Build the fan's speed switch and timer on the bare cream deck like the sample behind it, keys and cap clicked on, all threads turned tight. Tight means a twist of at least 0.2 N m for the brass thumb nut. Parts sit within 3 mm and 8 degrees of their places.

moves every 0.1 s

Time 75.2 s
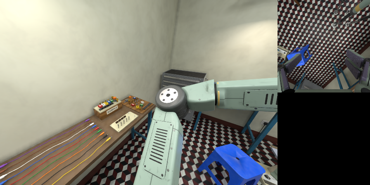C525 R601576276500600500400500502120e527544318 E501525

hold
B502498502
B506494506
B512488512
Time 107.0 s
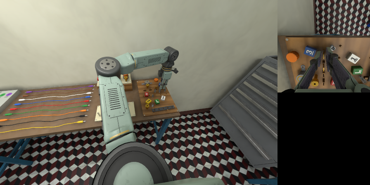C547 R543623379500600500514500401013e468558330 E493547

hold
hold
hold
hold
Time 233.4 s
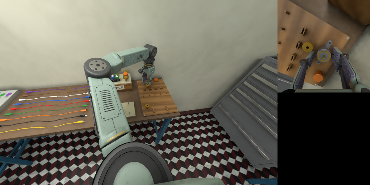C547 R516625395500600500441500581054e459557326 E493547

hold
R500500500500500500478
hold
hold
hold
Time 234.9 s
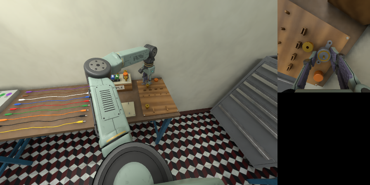C547 R516625395500600500441500581040e459557326 E493547

R500486500
R499475499500501500500
R498468496500503500500
R494469487500509500500
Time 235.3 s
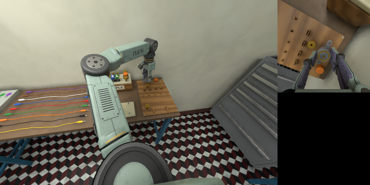C547 R516615394500600500444500583040e459553325 E493547

R487476476500517500500
R479488462500527500500
R473496451499536500500
R470500443499541500500e452501463
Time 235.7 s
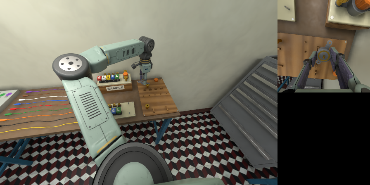C547 R506610378500600501482499598040e445548315 E493547

R468500439499544500500e451507459
R467500438499545500500
R466500438498545501500
R468501439498543501500
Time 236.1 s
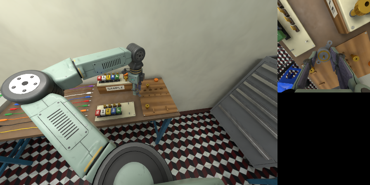C547 R493610353500600501543499590040e426551296 E493547

R470501443498541500500
R474502451498536500500
R481504464499526500500
R489513478499516500500
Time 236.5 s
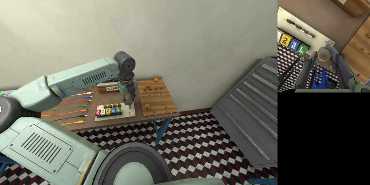C547 R483611334500600501578499562040e414556278 E493547

R495521490499508500500e493517493
R499523497
R500518500
R500509500
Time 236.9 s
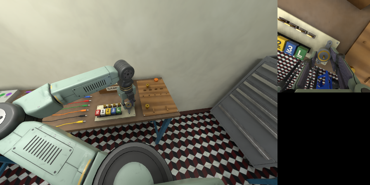C547 R483619333500600500581500559040e412561276 E493547

R500503500
hold
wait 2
R500501500
R500503500
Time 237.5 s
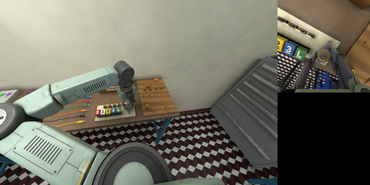C547 R483620333500600500581500559040e412562276 E493547

R500507500
R500510500
R500510500
R500507500
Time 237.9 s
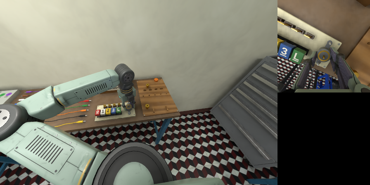C547 R483624333500600500581500559040e412563277 E493547

R500504500
hold
hold
R500501500500500500510
hold
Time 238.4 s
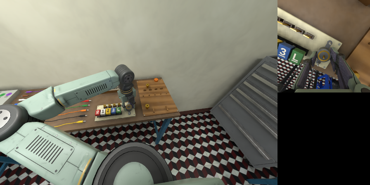C547 R483624333500600500581500559042e412564277 E493547

hold
hold
hold
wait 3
R500494500
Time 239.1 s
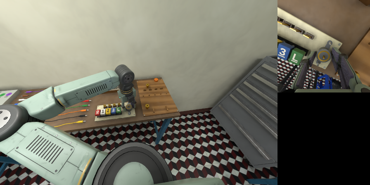C547 R483624333500600500581500559050e412564277 E493547

R500487500
R500479500
R502475500
R511476500
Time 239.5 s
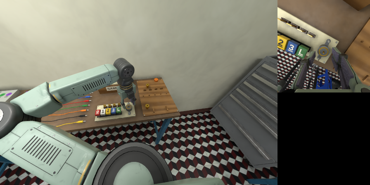C547 R483615333500600500581500559050e413560276 E493547

R523482501
R538491502500499500500
R549497503500498500500e523489542
R553501503500498500500
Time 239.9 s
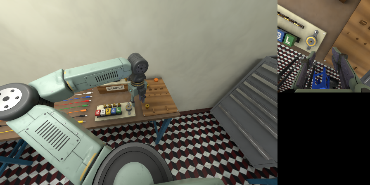C547 R500612334500600500580500560050e419555288 E493547

R549503503500498500500
R535506501
R519508500
R506506500
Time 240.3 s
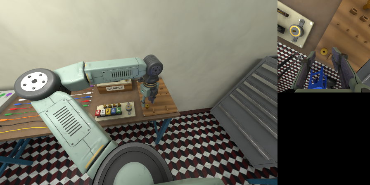C547 R512615334499600500579501561050e428552300 E493547

hold
hold
hold
hold
R500502501500500500488
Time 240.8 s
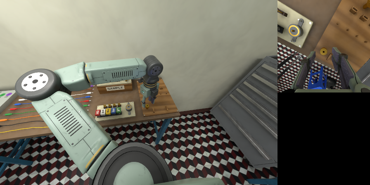C547 R512615334500600500579500561050e428552300 E493547

R500505501
R500510500
R500514499
R500515500
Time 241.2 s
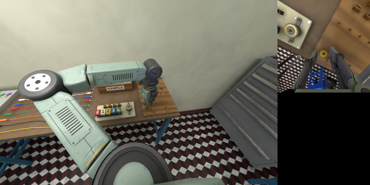C547 R512619334500600500579500561038e428554301 E493547

R500511500
R500506500
hold
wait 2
R499500500500499500479
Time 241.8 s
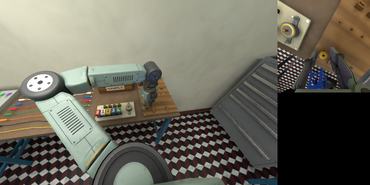C547 R512621334500600500579500561038e428555302 E493547

hold
R500500500500500500500
hold
hold
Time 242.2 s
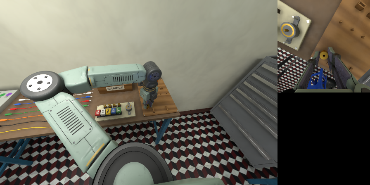C547 R512621334500600500579500562024e428555301 E493547

hold
hold
hold
R500500500500500500490
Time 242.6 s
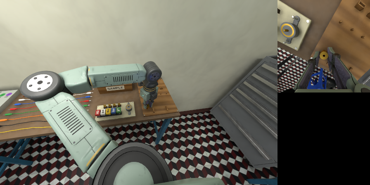C547 R512621334500600500579500562023e428555301 E493547

hold
hold
hold
hold
R499494500
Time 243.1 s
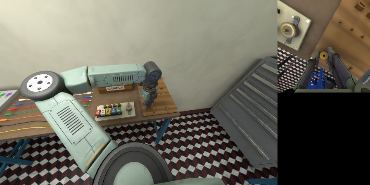C547 R512622334500600500579500562023e428555301 E493547

R497487499500497500500
R490477496500488500500
R481472492500478500500e488486475
R471471488500466500500e482484463
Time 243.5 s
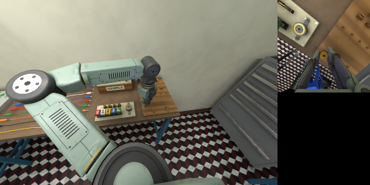C547 R508613333500600500568500573023e426550296 E493547

R464475486500458500500e477497460
R460485485499454500500e477501457
R461495485499454500500e480498454
R464502486499457500500e486493455
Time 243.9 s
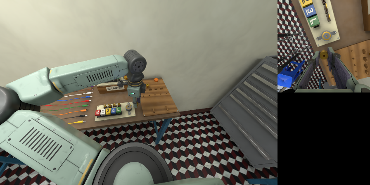C547 R493606327500600500512500599023e417549278 E493547

R470506488500464500500e490494461
R481514492500478501500
R492521496500490501500
R498521499
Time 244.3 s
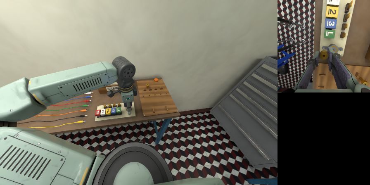C547 R484612323500600500477500597023e414548267 E493547

R500516500
R500508500
hold
hold
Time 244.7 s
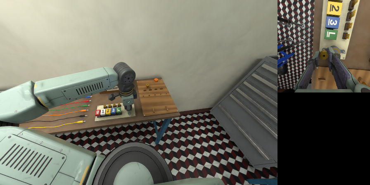C547 R484616323500600500477500597023e413550268 E493547

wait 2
R500501501
R499502501
R499504500
R500506500
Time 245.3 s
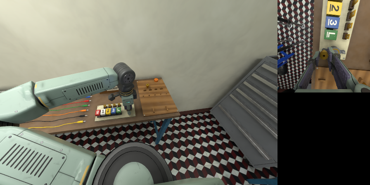C547 R484617324500600500477500597023e413550268 E493547

R500506500
R500505500500502500500
R500503500500516500500
R500501501500533500500e496516504
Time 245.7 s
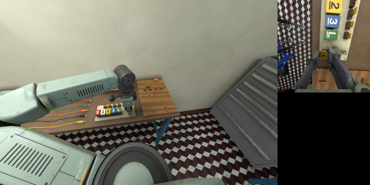C547 R484619323500600500484500599023e413551268 E493547

R500501501500548500500
R500501501500556500500
R500501501499560500500e495524507
R500501500499560500500
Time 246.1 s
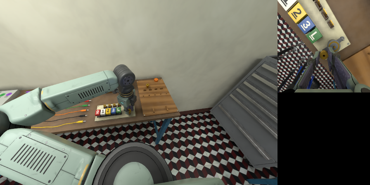C547 R484619324500600500556500583023e411560270 E493547

R500501500499560500500
R500501500500561500500
R500501500499561500500e498524507
R500501500499561500500e500512505
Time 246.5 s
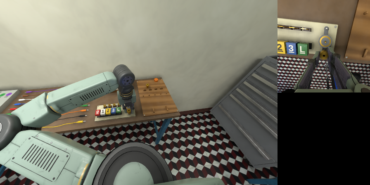C547 R484619324500600500599500513023e410569273 E493547

R500501499499561500500e500502501
R500501499500561500500
R499501499500560500500e501501500
R499501499500562501500e500499499
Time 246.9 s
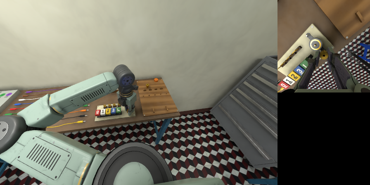C547 R484619324501600500575500433023e410571273 E493547

R499501499500561501500e500501500
R499501499499560501500e499498499
R499501499499560501500
R498501499499560501500e501502502
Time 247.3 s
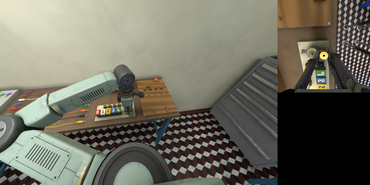C547 R484619324500600501499501400023e410570273 E493547

R498501500499561501500e500495499
R498501500500561501500
R498501500500561501500e501495499
R498501500500560501500e501497500
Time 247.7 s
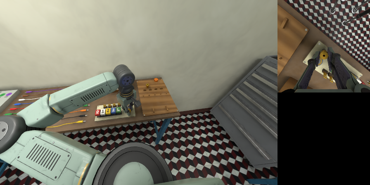C547 R484619324501600500424501435023e410570273 E493547

R498501500500561501500
R498501501500560501500e501499501
R498501501500559501500e501496500
R498501501500559501500
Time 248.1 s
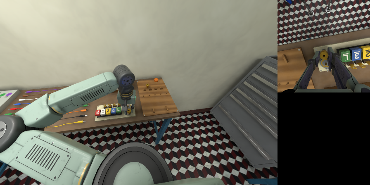C547 R484619323501600500401501516023e410570273 E493547

R498501501500553501500
R498501501500545501500
R499501501500526501500
hold
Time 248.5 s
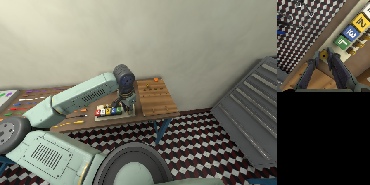C547 R484619323500600500428501570023e410575275 E493547

hold
hold
R499501501501499500510
R499501501501496500509
